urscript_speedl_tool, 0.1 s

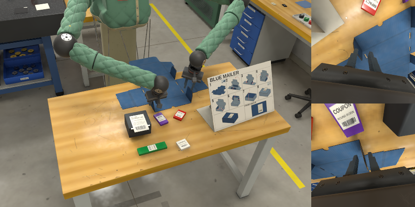R 30 1118 1202, -14 93 35, -93 0 -37, 30. L 233 1070 1290, -10 99 7, -95 -12 30, 31. Base. Camera 1177, 3 68 73, 100 -4 0

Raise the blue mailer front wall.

speedl(in_tool([-0.006, 0.000, 0.005, 0.00, 0.00, 0.00]), a=5) # right
rq_move(255) # right
speedl(in_tool([0.048, 0.044, 0.013, -0.20, -0.16, 0.48]), a=5) # left
rq_move(180) # left
set_base([0.000, 0.000, 0.00])
